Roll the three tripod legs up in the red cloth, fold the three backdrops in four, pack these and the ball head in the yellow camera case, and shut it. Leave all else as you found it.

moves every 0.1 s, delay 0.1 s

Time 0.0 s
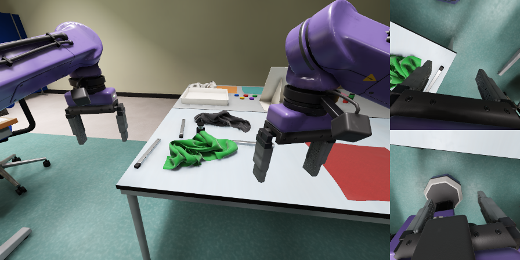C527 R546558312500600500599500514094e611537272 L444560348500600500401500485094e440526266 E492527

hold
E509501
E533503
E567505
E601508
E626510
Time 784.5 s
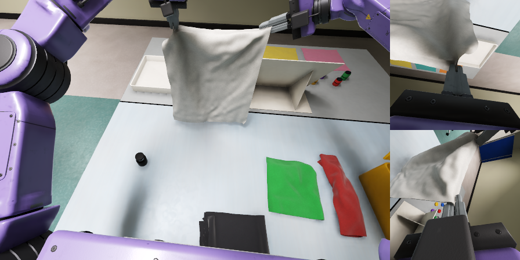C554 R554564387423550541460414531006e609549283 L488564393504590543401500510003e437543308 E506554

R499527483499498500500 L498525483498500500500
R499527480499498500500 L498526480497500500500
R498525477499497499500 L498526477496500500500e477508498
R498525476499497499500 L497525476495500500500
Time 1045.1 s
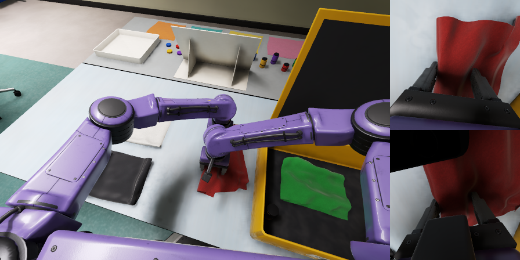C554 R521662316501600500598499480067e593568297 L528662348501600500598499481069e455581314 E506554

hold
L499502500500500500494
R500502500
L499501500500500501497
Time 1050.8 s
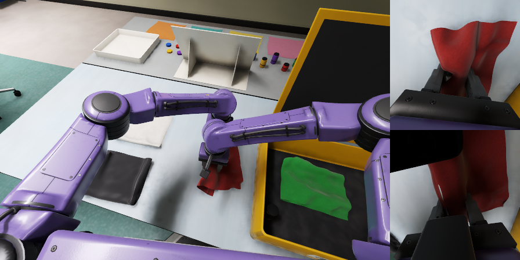C554 R519655316500600500598500479044e592564297 L526656348500600499598500480045e453577314 E506554

R478480506 L478480506
R477480506 L477480506
R478480507 L477479507
R479480506 L479480506e478490500
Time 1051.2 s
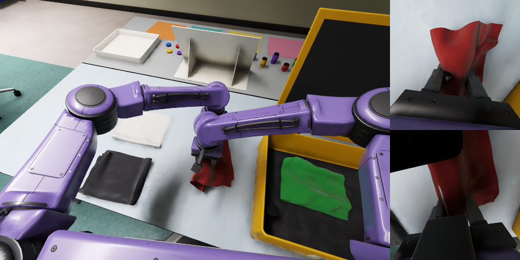C554 R513649318500600500598500479044e587561298 L520650350500600499598500480045e447573315 E506554

R480480506 L480480506e478491499
R481480505 L481481505e480494499
R481481505 L481481505e480491498
R481481505 L481481505e482490498
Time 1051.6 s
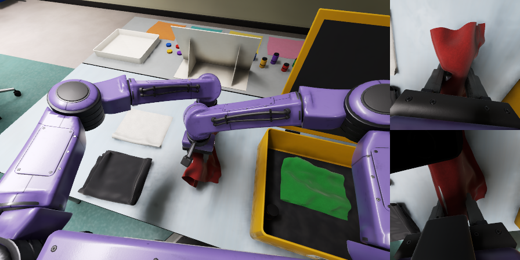C554 R506643320500600500598500479044e581558299 L513643352500600499598500480045e440570315 E506554

R481481506 L481480506e481489497
R481481505 L481481505e482491497
R481481505501498501490 L481482505500499499490
R483484504500499500466 L483484505500500500465
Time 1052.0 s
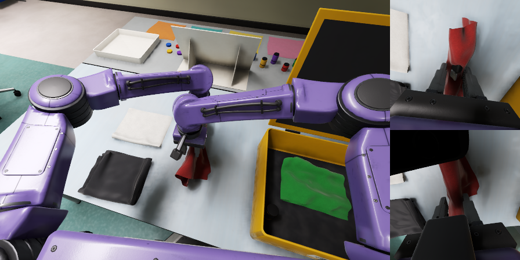C554 R500636322501600500598499479034e576556300 L507637354500600500598499480035e434567314 E506554

R488489503 L489489503
R494494502500500500500 L494494502
hold
L500500500
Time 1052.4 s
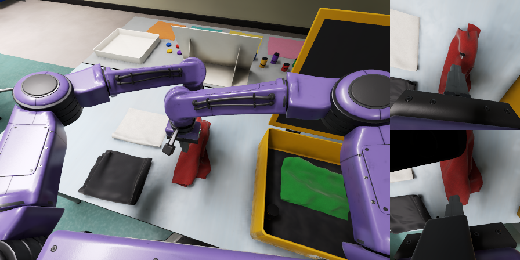C554 R496632323501600500598499480000e572554300 L502633355501600500598499480000e431564313 E506554

hold
hold
hold
hold
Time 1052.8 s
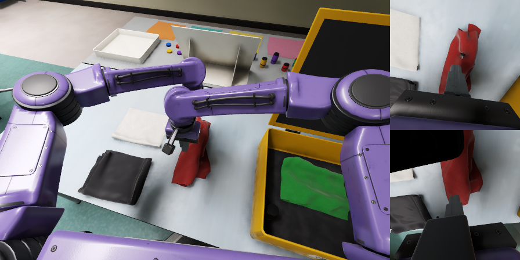C554 R496632323500600500598500480000e572554299 L502633355500600500598499480000e430564313 E506554

hold
hold
hold
hold
hold
